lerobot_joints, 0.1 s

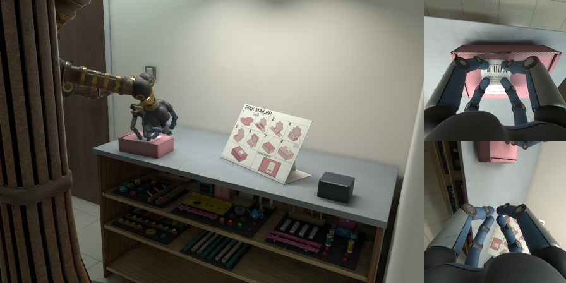R joints 77 -56 -38 124 11 -54 -25, 521 -139 1016, 70 7 -71, 56 -66 50, 14, tips 0 -17 179, 17 0 179, 0 16 179, -17 0 179. L joints -16 17 0 77 0 -94 -24, 650 83 912, 0 0 -100, -77 64 0, 45, tips 0 32 179, 32 0 179, 0 -32 179, -33 0 179. Torso joints 644. Base. Camera -771 -1076 1447, 84 46 -29, 49 -87 4
{"right_j1.pos": 77.4, "right_j2.pos": -56.0, "right_j3.pos": -38.3, "right_j4.pos": 124.1, "right_j5.pos": 11.2, "right_j6.pos": -53.7, "right_j7.pos": -24.8, "right_grip.pos": 7, "right_thumb_x.pos": 0.0, "right_thumb_y.pos": -16.9, "right_thumb_z.pos": 178.7, "right_index_x.pos": 17.0, "right_index_y.pos": -0.1, "right_index_z.pos": 179.0, "right_middle_x.pos": 0.3, "right_middle_y.pos": 16.5, "right_middle_z.pos": 178.9, "right_ring_x.pos": -17.1, "right_ring_y.pos": -0.3, "right_ring_z.pos": 178.6, "left_j1.pos": -15.6, "left_j2.pos": 17.3, "left_j3.pos": 0.0, "left_j4.pos": 76.9, "left_j5.pos": -0.1, "left_j6.pos": -94.0, "left_j7.pos": -23.9, "left_grip.pos": 23, "left_thumb_x.pos": 0.0, "left_thumb_y.pos": 32.2, "left_thumb_z.pos": 178.6, "left_index_x.pos": 32.4, "left_index_y.pos": -0.2, "left_index_z.pos": 178.6, "left_middle_x.pos": 0.3, "left_middle_y.pos": -32.1, "left_middle_z.pos": 178.6, "left_ring_x.pos": -32.6, "left_ring_y.pos": 0.0, "left_ring_z.pos": 178.7, "t1.pos": 643.7, "forward.pos": 0.0, "left.pos": 0.0, "turn_left.pos": 0.0}

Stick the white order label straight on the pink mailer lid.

{"right_j1.pos": 77.3, "right_j2.pos": -56.0, "right_j3.pos": -38.3, "right_j4.pos": 123.9, "right_j5.pos": 11.4, "right_j6.pos": -53.3, "right_j7.pos": -25.1, "right_grip.pos": 7, "right_thumb_x.pos": 0.0, "right_thumb_y.pos": -16.9, "right_thumb_z.pos": 178.6, "right_index_x.pos": 16.7, "right_index_y.pos": 0.0, "right_index_z.pos": 179.0, "right_middle_x.pos": -0.5, "right_middle_y.pos": 16.6, "right_middle_z.pos": 178.5, "right_ring_x.pos": -17.0, "right_ring_y.pos": -0.3, "right_ring_z.pos": 179.4, "left_j1.pos": -15.6, "left_j2.pos": 17.5, "left_j3.pos": 0.0, "left_j4.pos": 75.4, "left_j5.pos": -0.1, "left_j6.pos": -92.8, "left_j7.pos": -24.0, "left_grip.pos": 23, "left_thumb_x.pos": 0.0, "left_thumb_y.pos": 32.3, "left_thumb_z.pos": 178.6, "left_index_x.pos": 32.6, "left_index_y.pos": -0.3, "left_index_z.pos": 178.6, "left_middle_x.pos": 0.2, "left_middle_y.pos": -32.3, "left_middle_z.pos": 178.5, "left_ring_x.pos": -32.6, "left_ring_y.pos": -0.4, "left_ring_z.pos": 178.9, "t1.pos": 643.6, "forward.pos": 0.0, "left.pos": 0.0, "turn_left.pos": 0.0}
